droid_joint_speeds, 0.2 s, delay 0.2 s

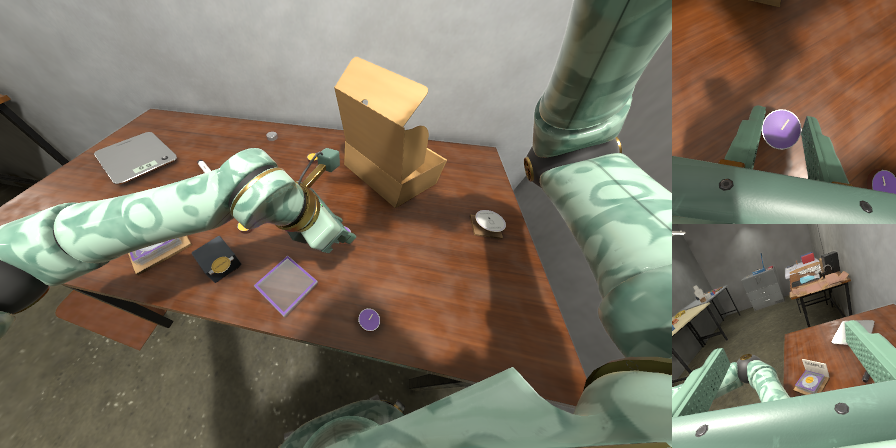R joints 91 38 -23 133 -123 75 13, 463 -60 440, 46 88 -7, 88 -47 -10, 110. L joints 95 15 -83 111 -135 75 1, 470 -114 77, 15 -58 -80, -97 -25 0, 36. Torso joints 153. Base. Camera 228 -23 425, 58 -19 -79, -31 -95 0

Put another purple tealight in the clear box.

[0.00, 0.00, 0.00, 0.00, 0.00, 0.00, 0.00, 0.00, 0.01, 0.22, 0.06, -0.25, -0.12, 0.03, 0.17, 0.69, 0.000, 0.000, 0.000, 0.00]
